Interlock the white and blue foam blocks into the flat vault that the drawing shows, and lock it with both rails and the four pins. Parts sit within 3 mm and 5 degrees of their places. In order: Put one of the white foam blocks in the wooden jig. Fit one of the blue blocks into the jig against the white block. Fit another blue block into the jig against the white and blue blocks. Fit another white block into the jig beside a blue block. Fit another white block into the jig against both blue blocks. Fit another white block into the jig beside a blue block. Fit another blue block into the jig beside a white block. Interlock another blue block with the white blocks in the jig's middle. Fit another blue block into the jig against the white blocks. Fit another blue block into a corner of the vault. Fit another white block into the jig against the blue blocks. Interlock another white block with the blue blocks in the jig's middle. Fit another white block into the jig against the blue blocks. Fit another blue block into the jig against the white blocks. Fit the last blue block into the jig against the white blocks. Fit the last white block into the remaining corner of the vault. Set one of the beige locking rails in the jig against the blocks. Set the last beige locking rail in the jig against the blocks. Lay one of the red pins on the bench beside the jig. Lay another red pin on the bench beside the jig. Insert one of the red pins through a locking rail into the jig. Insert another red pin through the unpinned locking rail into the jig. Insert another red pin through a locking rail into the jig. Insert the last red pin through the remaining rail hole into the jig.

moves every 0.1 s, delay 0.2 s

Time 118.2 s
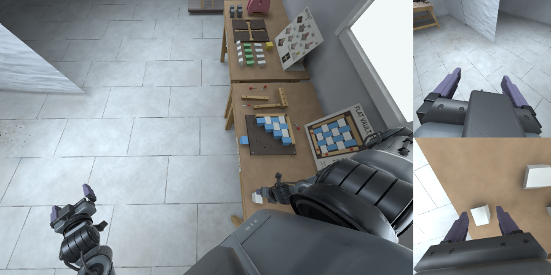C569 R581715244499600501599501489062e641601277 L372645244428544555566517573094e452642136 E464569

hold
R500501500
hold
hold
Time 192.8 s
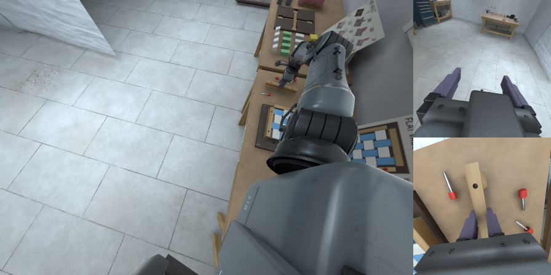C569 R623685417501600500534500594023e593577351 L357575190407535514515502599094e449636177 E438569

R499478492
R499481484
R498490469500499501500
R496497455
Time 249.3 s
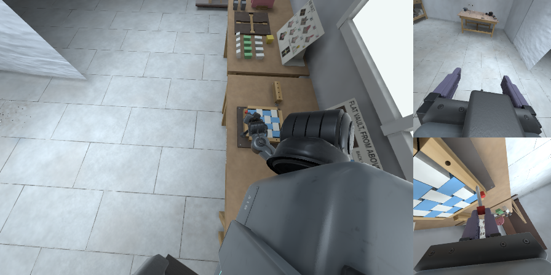C568 R567680362513562577407481532016e599628247 L358572196407535514516502599094e450633183 E438569

R497512476510488488500e509487494
R497518487506493493500e500499499
R498518495
R499512499500499499500
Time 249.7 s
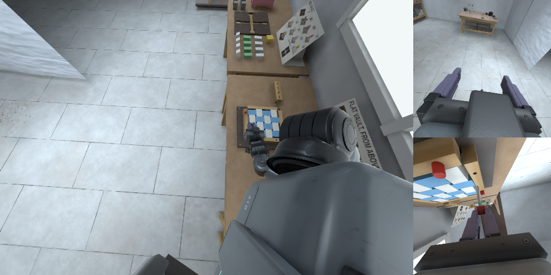C568 R566681349507546589400498509016e608616240 L358573196407535514516502599094e450633183 E438569

R500505500
hold
hold
hold
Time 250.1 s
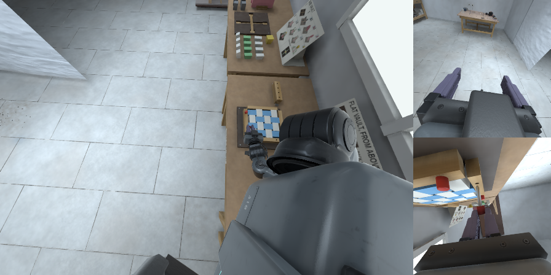C568 R566686348506544590400500507016e607617240 L358573196407535514516502599094e450633183 E438569

R500500500
R500501498500500501500
R500503498
R500504498500500501500
R499504499
R500505500
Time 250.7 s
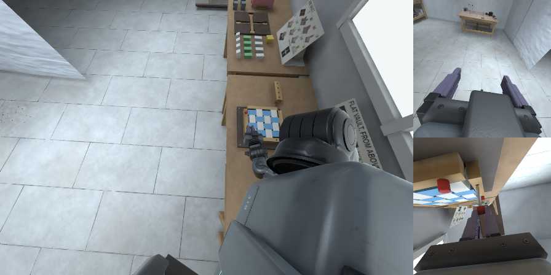C568 R566687347506544590400499507016e607617240 L358573196407535514516502599094e450633183 E438569

R500506500
R500506499
R500506499
R500506499
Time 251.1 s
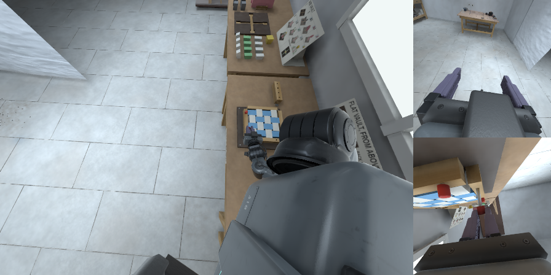C568 R566689347505544590400499507016e606618240 L358573196407535514516502599094e450633183 E438569

R500505499
R500505500
R500505500
R501505500
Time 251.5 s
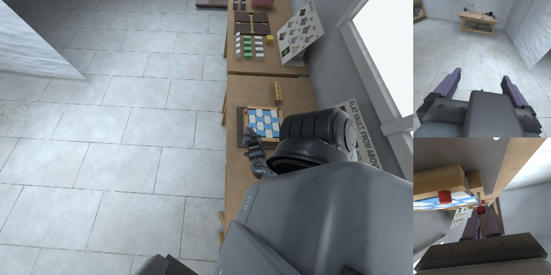C568 R566691347505543590400499507016e605619241 L358573196407535514516502599094e450633183 E438569

R501505499
R500505500
R500506500
R500506500
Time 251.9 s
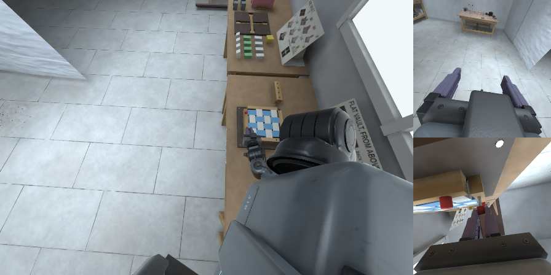C568 R566694347505544590400499507016e605620241 L358573196407535514516502599094e450633183 E438569

R500505499
R500505499
R500506499
hold
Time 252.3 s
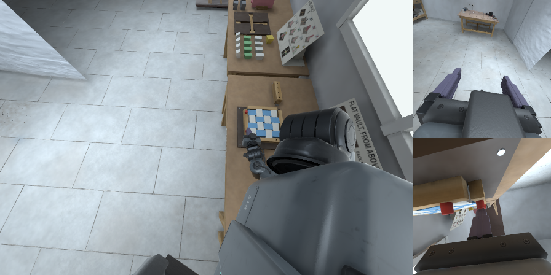C568 R566696347505543590400499507000e604621242 L358573196407535514516502599094e450633183 E438569

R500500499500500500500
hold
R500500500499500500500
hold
